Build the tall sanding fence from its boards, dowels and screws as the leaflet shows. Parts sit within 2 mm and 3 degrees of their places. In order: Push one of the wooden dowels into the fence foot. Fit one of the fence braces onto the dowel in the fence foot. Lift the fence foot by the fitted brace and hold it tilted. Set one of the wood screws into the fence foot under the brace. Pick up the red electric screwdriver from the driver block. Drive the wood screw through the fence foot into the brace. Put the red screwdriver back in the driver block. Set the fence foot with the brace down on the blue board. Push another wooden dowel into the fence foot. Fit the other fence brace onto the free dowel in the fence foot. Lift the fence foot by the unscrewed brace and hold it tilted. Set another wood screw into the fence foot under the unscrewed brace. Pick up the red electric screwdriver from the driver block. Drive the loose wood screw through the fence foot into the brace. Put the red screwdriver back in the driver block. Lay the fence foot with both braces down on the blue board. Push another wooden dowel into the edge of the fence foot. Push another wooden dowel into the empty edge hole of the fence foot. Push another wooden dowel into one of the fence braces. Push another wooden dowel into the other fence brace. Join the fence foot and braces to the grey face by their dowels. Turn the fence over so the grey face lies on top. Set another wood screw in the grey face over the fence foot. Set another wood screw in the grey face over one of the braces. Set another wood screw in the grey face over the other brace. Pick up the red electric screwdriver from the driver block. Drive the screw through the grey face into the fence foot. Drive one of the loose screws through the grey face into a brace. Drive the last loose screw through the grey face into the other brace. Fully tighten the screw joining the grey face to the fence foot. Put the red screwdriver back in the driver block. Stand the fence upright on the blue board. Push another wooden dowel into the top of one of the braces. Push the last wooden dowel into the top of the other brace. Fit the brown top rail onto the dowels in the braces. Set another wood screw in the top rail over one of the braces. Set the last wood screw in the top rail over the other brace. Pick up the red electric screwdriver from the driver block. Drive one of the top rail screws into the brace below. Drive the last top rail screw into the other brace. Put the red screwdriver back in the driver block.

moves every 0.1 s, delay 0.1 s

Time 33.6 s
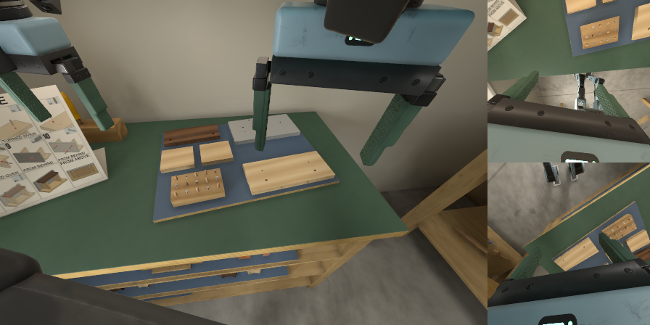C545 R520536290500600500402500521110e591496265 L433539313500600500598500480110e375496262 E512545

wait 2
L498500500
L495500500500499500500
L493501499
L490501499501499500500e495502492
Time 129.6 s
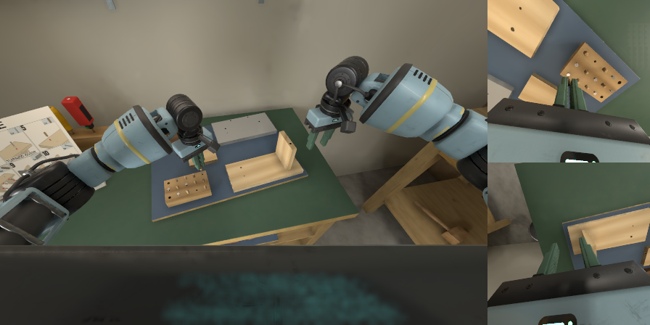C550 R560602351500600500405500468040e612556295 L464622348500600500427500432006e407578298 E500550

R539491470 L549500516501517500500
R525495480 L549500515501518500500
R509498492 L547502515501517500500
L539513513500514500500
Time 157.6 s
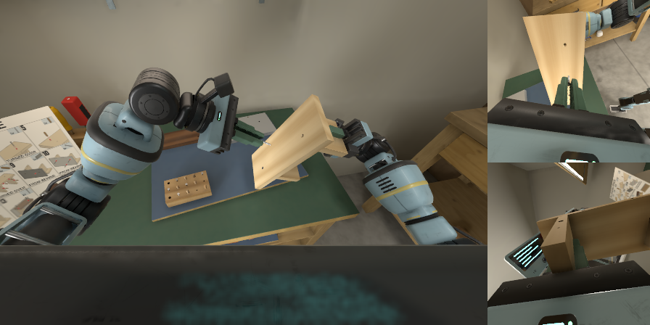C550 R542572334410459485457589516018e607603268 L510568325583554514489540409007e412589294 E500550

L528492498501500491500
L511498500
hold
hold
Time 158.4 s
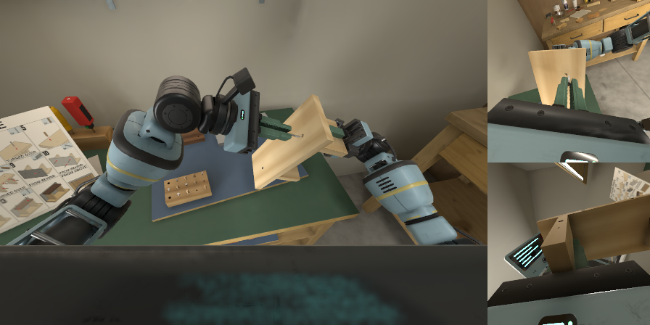C550 R542572334410459485457589516018e607603268 L522564324590541515496543410007e420592294 E500550

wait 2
L501501503499499501500
L502502506498498501500
L503502505
L505502503
L507503501
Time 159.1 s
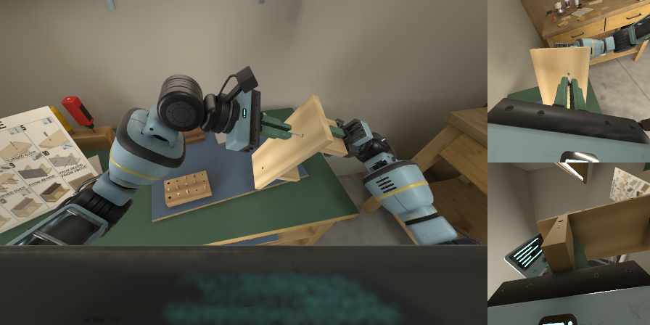C550 R542572334410459485457589516018e607603268 L522565326589542516497541409007e421592294 E500550

L509504501
L510504501
L510504501
L506502501
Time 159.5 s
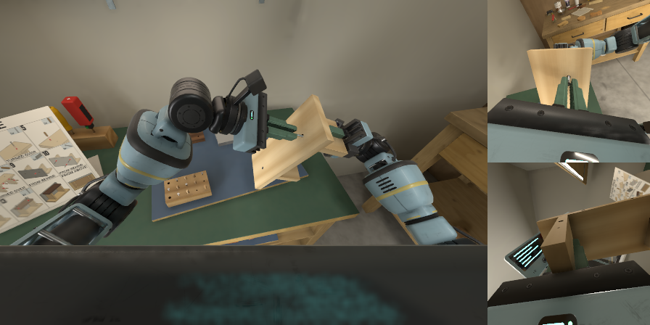C550 R542572334410459485457589516018e607603268 L526566327589542516497541409007e424592295 E500550

hold
hold
hold
hold
L500500499500500501513
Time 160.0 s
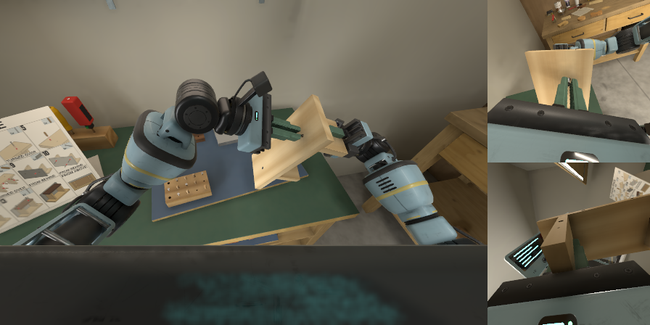C550 R542572334410459485457589516018e607603268 L528567327589542516497541409007e425592295 E500550

hold
L500500500500500500500
hold
L497499499
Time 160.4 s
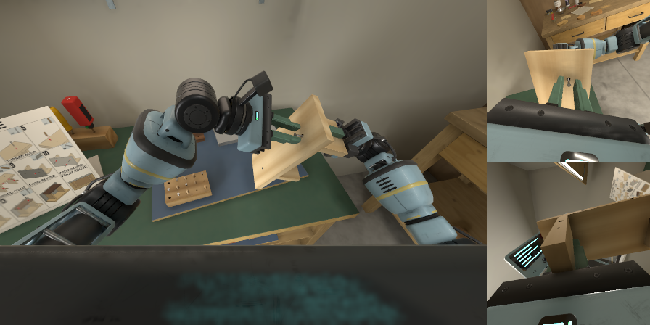C550 R542572334410459485457589516018e607603268 L528567327589543516497541409020e425592295 E500550

L485493497
L474488495
L479490496
hold
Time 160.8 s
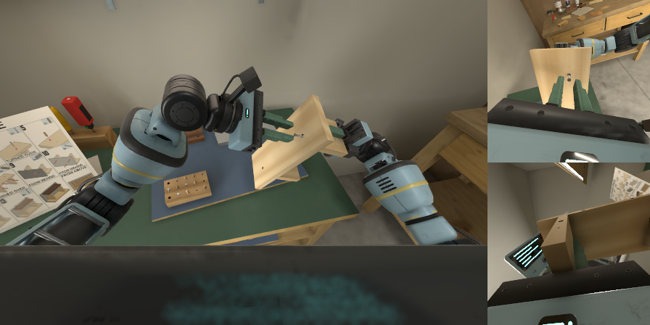C550 R542572334410459485457589516018e607603268 L522564326589542516497541409020e420591295 E500550

hold
L501500500
hold
B499501499
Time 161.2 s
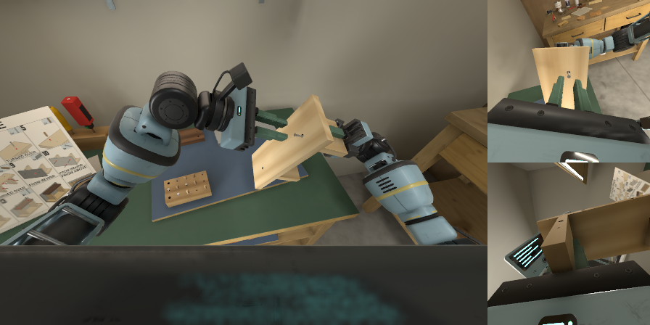C550 R542572334410459485457589516018e607603268 L520563325589543516497541409020e419591295 E500550

B498503497
B496507493
B494511489
B492515484
